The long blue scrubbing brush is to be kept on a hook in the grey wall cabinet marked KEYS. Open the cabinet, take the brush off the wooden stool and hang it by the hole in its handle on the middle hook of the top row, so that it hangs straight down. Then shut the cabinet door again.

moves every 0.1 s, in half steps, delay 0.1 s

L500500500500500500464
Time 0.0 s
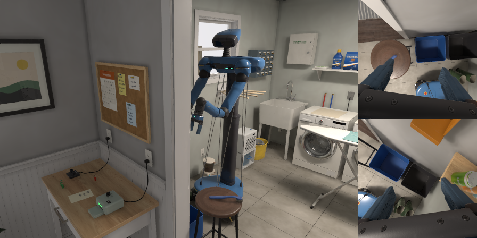C518 R457661745477593471403479511094e525643809 L530660665479596484453505588094e595638724

L498494501497500499500
L495486503494502499500
L487472506492504498500
R501498502 L478458507486504497500
L472442509478506496500
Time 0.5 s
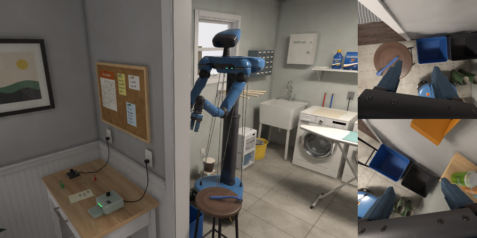C518 R457661745477593471403479511094e525643808 L528655666480596479455510589058e594637724

L466428514473508496500
L461418514471510496500
L460414515469510494500
L458412516469510494500
L458412516469510494500
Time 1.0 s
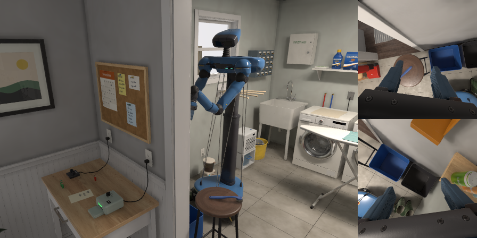C518 R457661745477593471403479511094e525643809 L518634669481588456464535586058e584632729

L460412515468510495500
L461412517468510495500
L459410518469510494500
L460410520469510494500
L460410520468510495500
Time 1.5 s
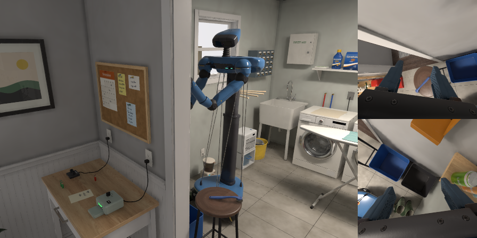C518 R457661745477593471403479511094e525643809 L506609674480572434474561575058e572623735

L460410520468510495500
L461408521469508494500
L461408521469508494500
L461408521468510495500
L461408521467510494500
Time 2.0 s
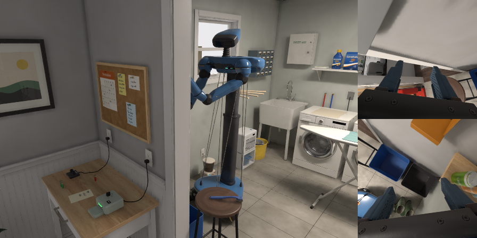C518 R457661745477593471403479511094e525643809 L495584680476551417484582555058e563613743

L461408521468510492500
L462408523469510494500
L462408523468510495500
L461406524468512495500
L461408524468510495500
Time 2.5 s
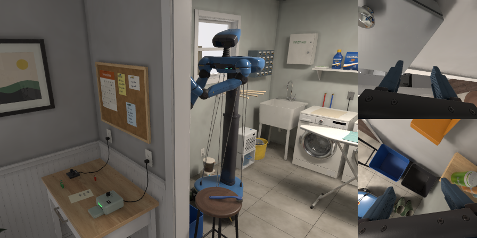C518 R457661745477593471403479511094e525643809 L484558686470525408494596528058e556602750

L464412525469510497500
L467422522473510496500
L472434519478508496500
L480452513483506497500
L488470508489504498500
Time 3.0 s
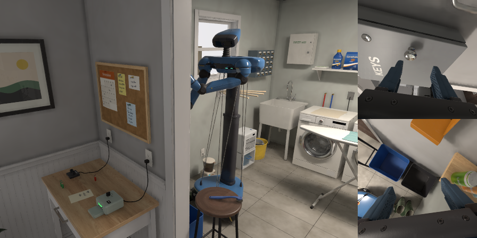C518 R457661745477593471403479511094e525643809 L475537692463504407500600504058e552592754

L495482503493502500500
hold
hold
hold
L495500489
L490500475
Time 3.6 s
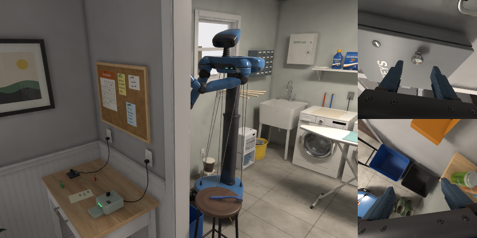C518 R457661745477593471403479511094e525643809 L474534692462500407500600500058e552591754

L485500457
L480500446
L481498450
L484500462500500500460
L492498477500500500460
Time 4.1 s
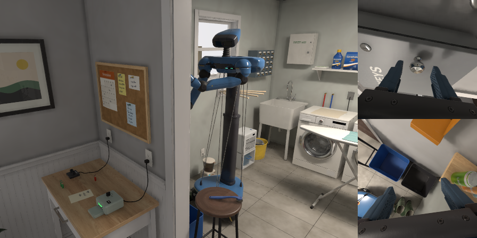C518 R457661745477593471403479511094e525643809 L469534680462500407500600500058e552583747

L495498489500502500460
L498498497500502500460
L500498500500500500465
hold
hold
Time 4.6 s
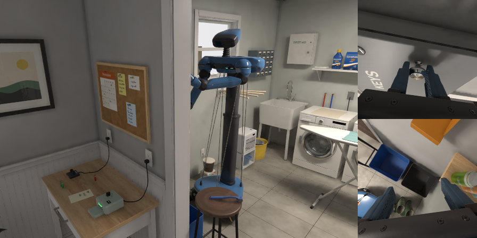C518 R457661745477593471403479511094e525643809 L467534678462500408500600500033e552582746

hold
hold
L504500502500502500500
L509500506500504500500
L518500512500510500500
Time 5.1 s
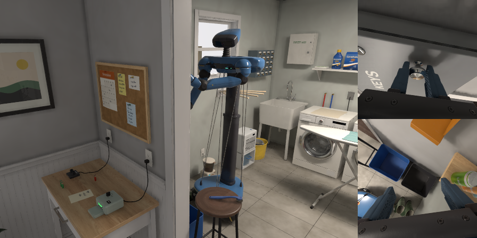C518 R457661745477593471403479511094e525643809 L468534678461500408500600500033e552583746

L530500519500516500500
L545500527500522500500
L558500533500528500500
L567500532500530500500
L571500529501532502500
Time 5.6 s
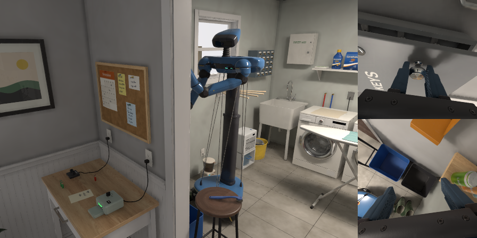C518 R457661745477593471403479511094e525643809 L478534685442501418501600500033e556598745

L571500522501532502500
L570500518501530502500
L571500512501530502500
L573500508501532502500
L577500503501532502500
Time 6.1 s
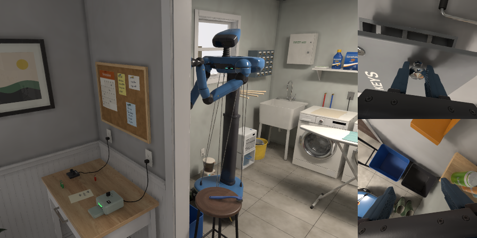C518 R457661745477593471403479511094e525643809 L498534691419501442501600500033e564610735

L577500499501532502500
L575500493501532502500
L574500488501532502500
L573500482500530500500
L570500479500530500500
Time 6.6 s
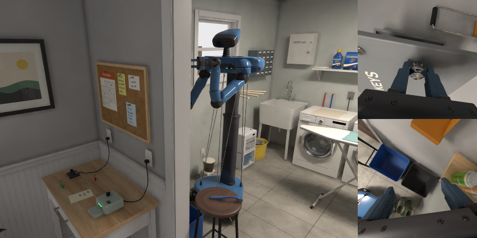C518 R457661745477593471403479511094e525643809 L519534691404500472500600500033e578613714

L570500475500532500500
L568500468500532500500
L566500462500530500500
L566502458500530500500
L561502454500530500500
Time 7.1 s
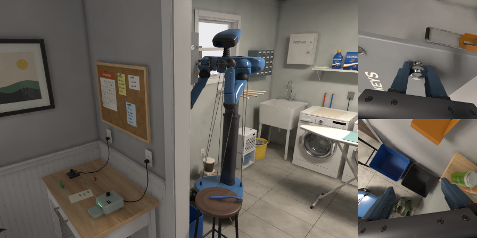C518 R457661745477593471403479511094e525643809 L538534684400500505500600500033e601613695

L557502449500530500500
L554502444500530500500
L550502442500530500500
L542500445500526500500
L534500450500522500500
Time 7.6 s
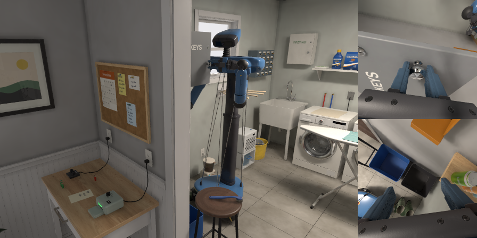C518 R457661745477593471403479511094e525643809 L554534671407500538500600500033e617606685

L521500464500514500500
L510500476500508500500
L503500486
hold
hold
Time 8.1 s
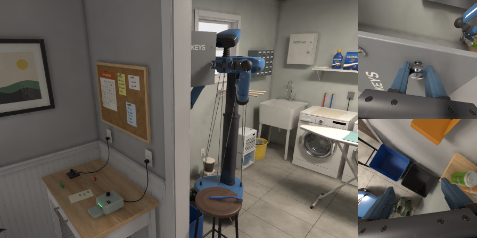C518 R457661745477593471403479511094e525643809 L559534665413500549500600500033e621599682

hold
L497500495500498500523
hold
hold
hold
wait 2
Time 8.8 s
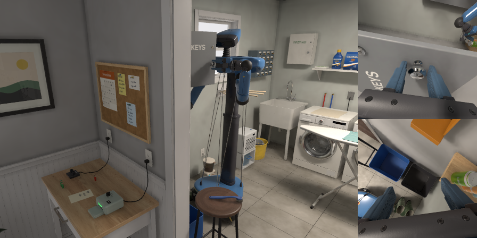C518 R457661745477593471403479511094e525643809 L559534664412500548500600500056e621599682

hold
hold
hold
L509500496
L519500489
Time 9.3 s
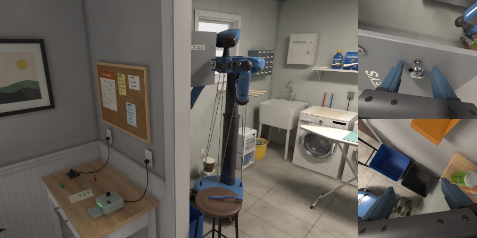C518 R457661745477593471403479511094e525643809 L559534664412500548500600500056e621599682

L535502481501498497500
L545508474499496496500
L543522474500492493500
L535536476501488487500
L518550480502484482500
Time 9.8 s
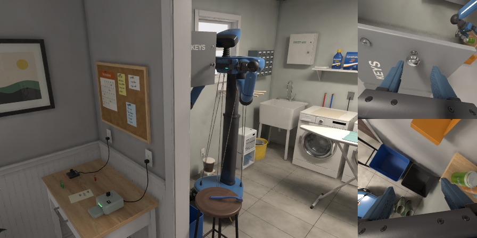C518 R457661745477593471403479511094e525643809 L569538658410504543504600501056e627599680

L503560486502478477500
L497570488502476474500
L497572488503476476500
L500574486504474478500
L502574484504474478500
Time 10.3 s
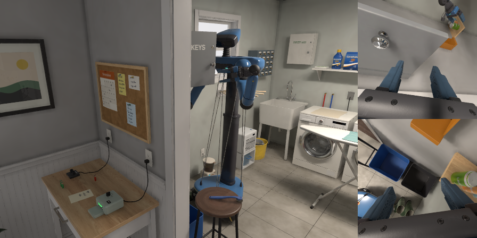C518 R457661745477593471403479511094e525643809 L569556654406523524525597506056e630608683

L503574486504474478500
L501574487504474481500
L501574487504472481500
L501576487505472482500
L501578487505472482500
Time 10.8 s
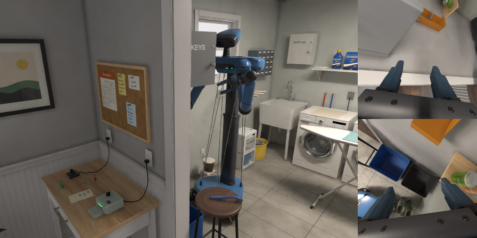C518 R457661745477593471403479511094e525643808 L570577650409540500540590519056e630620690

L501580487506470484500
L502580489506470484500
L503578491506470484500
L506578491507470486500
L504578492505470487500
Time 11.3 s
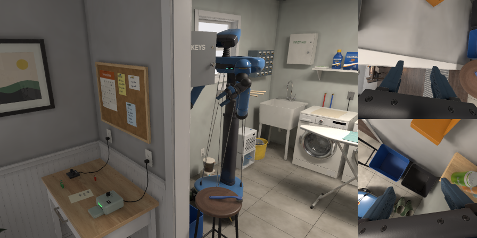C518 R457661745477593471403479511094e525643809 L571599646419554478545582536056e627633701

L504578492505470487500
L506578491505470487500
L507578493507470488500
L508576494507470488500
L511576495505470487500
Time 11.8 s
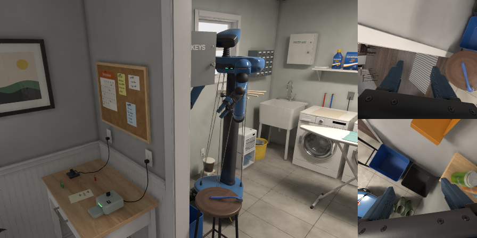C518 R457661745477593471403479511094e525643809 L572622644435565461541573554056e625644714

L511578495505470487500
L512578497505470487500
L512578497504470485500
L512578497504470485500
L513576498505470487500
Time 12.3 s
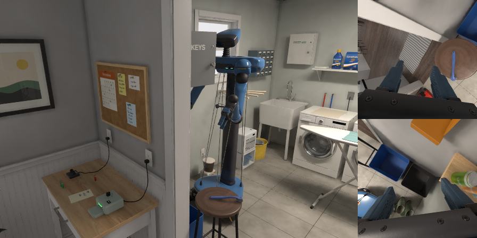C518 R457661745477593471403479511094e525643809 L575644643458575449533565568056e624652727

L513576498505470487500
L513576498503470486500
L512570499504474488500
L510558500503478491500
L507542500503484493500
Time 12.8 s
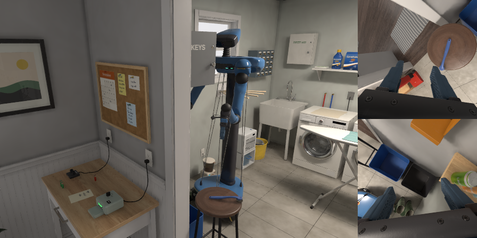C518 R457661745477593471403479511094e525643809 L579664642482581444521559578056e623655736

L504526502502490496500
L503510501501494497500
hold
hold
hold
hold
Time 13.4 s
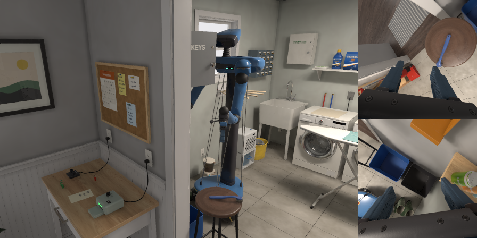C518 R457661745477593471403479511094e525643809 L580669642488582444517558580056e623656737

R500500500 L501500502
R500504500 L501504502
R500510500e500510500 L500510500e500510500
R501518502e500520500 L500518500e499520498
R500524500e500528500 L500524500e499528498
R500530500e500532500 L500530500e499532498
R500538500e500538500 L500536500e500538500
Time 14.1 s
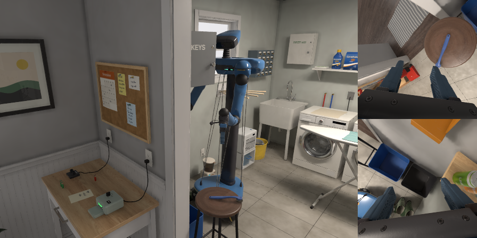C518 R457665745477593471403479511094e525647809 L580673642488582444517558580056e623660737

R500544500e501542502 L500544500e500540500
R500550500e502544503 L500550500e502542503
R501546502e501542502 L500546500e501542502
R501542502e501542502 L501542502e500542500
R500538500e500540500 L501540502e500540500
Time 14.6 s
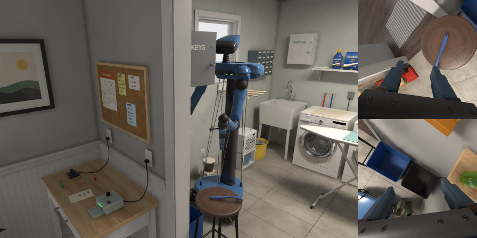C518 R457678745477593471403479511094e525658809 L580686642488582444517558580056e623671738

R500538500e500540500 L500540500e500540500
R500538500e500540500 L500540500e499540498
R500540500e500540500 L500540500e500540500
R500538500e500540500 L500538500e500540500
R500540500e500540500 L500540500e500540500
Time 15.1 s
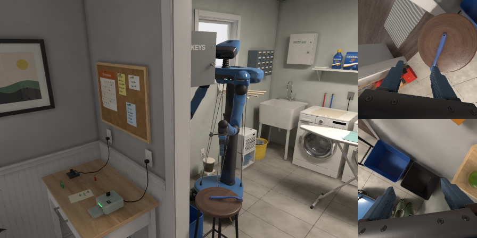C518 R457689745477593471403479511094e525669809 L580697642488582444517558580056e623682738

R500538500e500540500 L501538502e500540500
R500538500e500540500 L501536502e500540500
R500540500e500540500 L500540500e500540500
R500540500e500540500 L500540500e500540500
R501538502e500540500 L500538500e500540500
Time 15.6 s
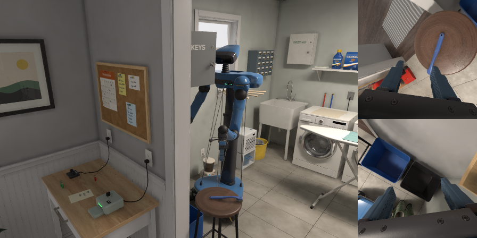C518 R457700745477593471403479511094e525681809 L580708642488582444517558580056e623694738

R501536502e500540500 L500538500e499540498
R500540500e500540500 L500540500e500540500
R500540500e500540500 L501540502e500540500
R500538500e500540500 L501538502e500540500
R500538500e500540500 L500538500e500540500
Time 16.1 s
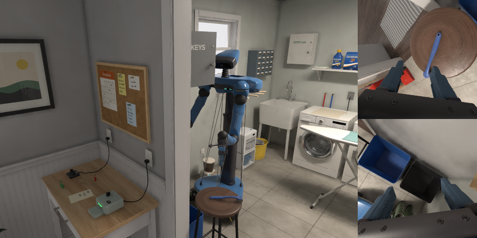C518 R457712745477593471403479511094e525692809 L580720642488582444517558580056e623705738

R500538500e500540500 L500538500e499540498
R500540500e500540500 L500540500e499540498
R500540500e500540500 L500540500e500540500
R501540502e500540500 L500540500e500540500
R501538502e500540500 L500538500e500540500
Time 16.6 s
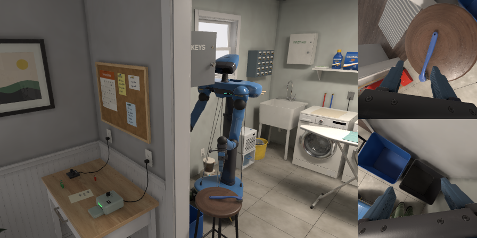C518 R457723745477593471403479511094e525703809 L580731642488582444517558580056e623716738

R500540500e500540500 L500540500e500540500
R500540500e500540500 L500540500e500540500
R502540499e500540500 L501540502e500540500
R502538499e500540500 L501538502e500540500
R500538500e500540500 L500536500e499540498
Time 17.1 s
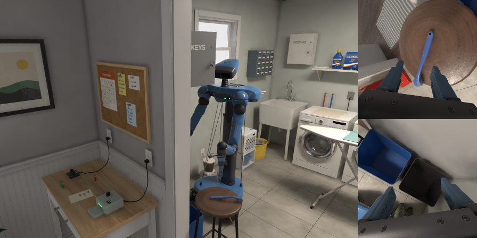C518 R457735745477593471403479511094e525717809 L580743642488582444517558580056e623729738

R500538500e500540500 L500538500e499540498
R500536500e499540498 L500536500e499540498
R501530502e496538498 L500530500e498540497
R501522502e497530499 L500522500e498530497
R500514500e499518498 L500514500e499518498
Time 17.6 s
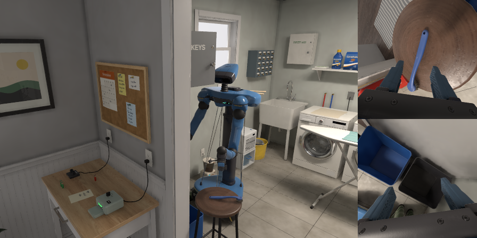C518 R457744745477593471403479511094e525725809 L580752642488582444517558580056e623738737

R500508500 L501508502e500508500
R501504502 L501504502
hold
L500500500
hold
hold
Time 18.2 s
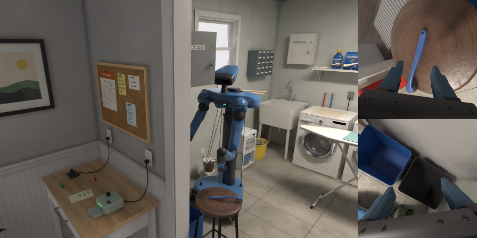C518 R457746745477593471403479511094e525728809 L580754642488582444517558580056e623741737

L499504496504502502500
L500508490509502506500
L499516481516504509500
L498522475522506511500
L497524471526506514500
L495526472527506515500
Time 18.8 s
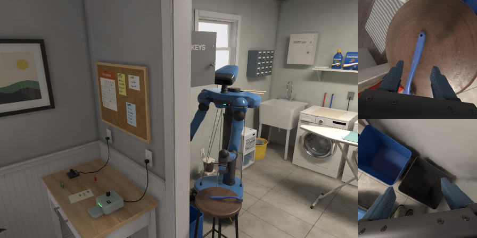C518 R457746745477593471403479511094e525728809 L579757638482587454516549586056e623738731

L495528475529506514500
L495528475529506514500
L493528476529506514500
L491530480529506514500
L489532483528506513500
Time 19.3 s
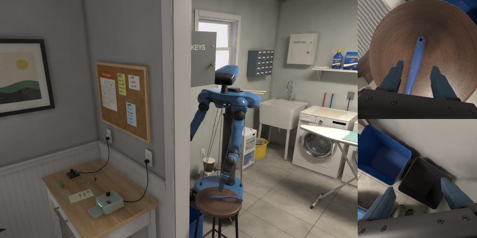C518 R457746745477593471403479511094e525728809 L577765631467593481516526595056e622730715

L487534487528506513500
L484534494525504512500
L484532498521504510500
L487528502513504505500
L489522502507502503460
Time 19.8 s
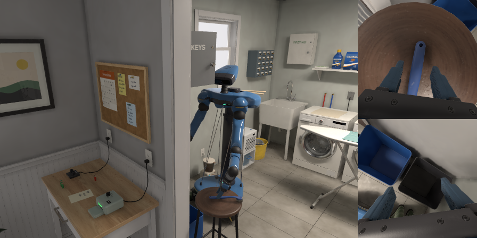C518 R457746745477593471403479511094e525728809 L573776628456590507520502598056e621716700

L492516503501500502460
L494510502500500500460
hold
L500500500500500500460
L501500502500500500469
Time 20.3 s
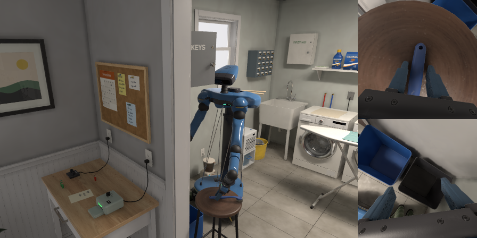C518 R457746745477593471403479511094e525728809 L571779628456589509520500598031e620714699

hold
hold
hold
L498492501
L497482502498498501500
L488466508498496504500
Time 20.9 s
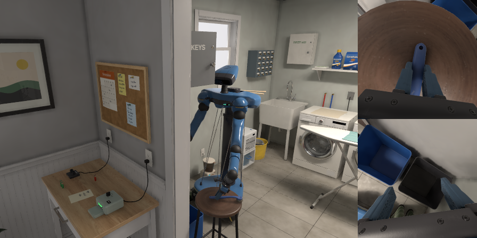C518 R457746745477593471403479511094e525728809 L571779629456589509520500598024e620715699

L476454518496494505500
L460444530492492510500
L449440539492490513500
L443440548489488512500
L441442552488486511500
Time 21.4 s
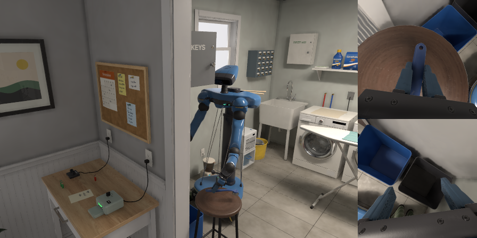C518 R457746745477593471403479511094e525728809 L561764636448585499512508599024e619727712

L440442555490488510500
L442440554490488510500
L444438553490488510500
L444438553488488511500
L449440546488488508500
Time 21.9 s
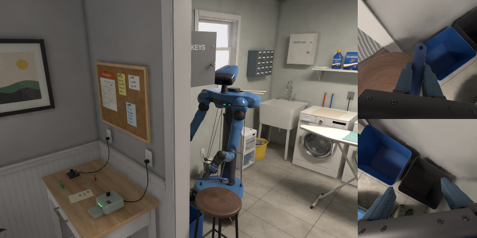C518 R457746745477593471403479511094e525728809 L547749649442580485499518598024e617733723

L458446538490490507500
L470462527493494504500
L481476515497496502500
L492486506499498503500
hold
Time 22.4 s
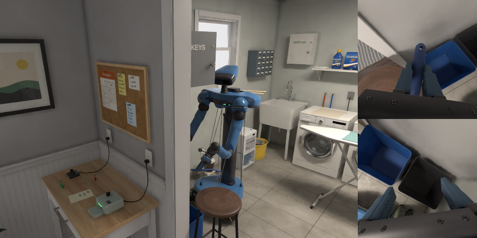C518 R457746745477593471403479511094e525728809 L537737659440575473490526596024e613735729

L500500500
hold
L501500502499500498500
R500496500 L501496502
R500488500e500490500 L500488500e500490500
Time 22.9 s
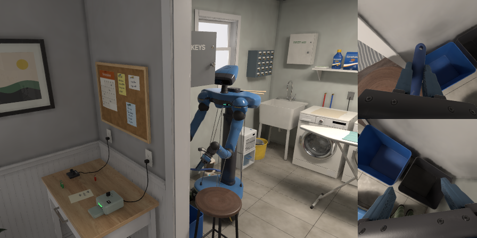C518 R457746745477593471403479511094e525728809 L536736659439575473489526596024e613735729

R500480500e500480500 L500480500e500480500
R500474500e501472502 L500474500e501472502
R501468502e501468502 L501468502e501468502
R501462502e500462500 L501460502e500462500
R500456500e499458498 L502454499e499458498
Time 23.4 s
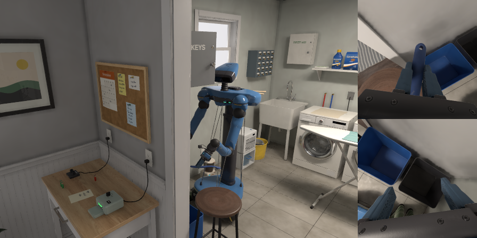C518 R457739745477593471403479511094e525722809 L536729659439575473489526596024e613729729

R500448500e498456497 L502448499e498456497
R500448500e498456497 L501450502e498458497
R500456500e499460498 L500456500e499460498
R500460500e500462500 L500460500e500462500
R500464500e501462502 L500464500e501462502
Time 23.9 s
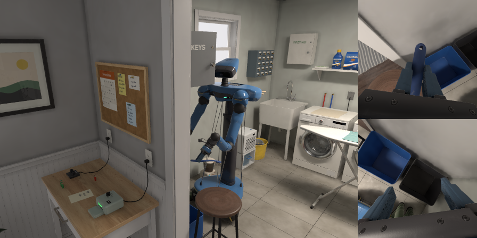C518 R457725745477593471403479511094e524708808 L536715659439575473489526596024e612715728

R500462500e501460502 L501462502e501460502
R501458502e501460502 L501458502e501460502
R501456502e500460500 L500456500e500460500
R500460500e500460500 L500458500e500460500
R500458500e500460500 L500458500e500460500
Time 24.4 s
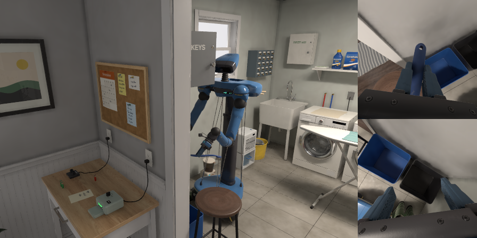C518 R457714745477593471403479511094e524697808 L536704659439575473489526596024e612704728

R500458500e500460500 L500460500e500460500
R500462500e500460500 L500460500e501460502
R500460500e500460500 L501458502e500460500
R501458502e500460500 L501458502e500460500
R501460502e500460500 L500460500e501460502
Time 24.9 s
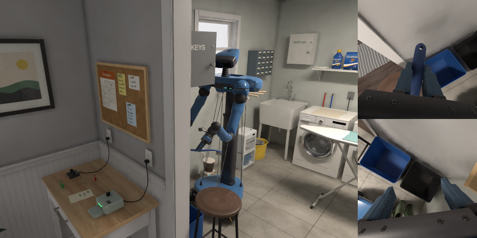C518 R457703745477593471403479511094e524686808 L536693659439575473489526596024e612693728

R500458500e500458500 L500458500e500460500
R500458500e500460500 L501458502e500460500
R500460500e500460500 L501460502e501460502
R501460502e500460500 L500460500e500460500
R501460502e500460500 L500460500e500460500
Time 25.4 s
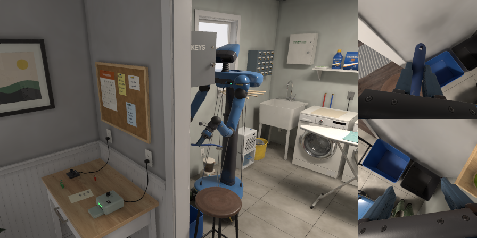C518 R457693745477593471403479511094e524677808 L536683659439575473489526596024e612684729

R500460500e500460500 L502458499e500460500
R500458500e500460500 L503458501e500460500
R500458500e500460500 L500458500e500460500
R500460500e500460500 L500460500e500460500
R500458500e500460500 L500458500e500460500
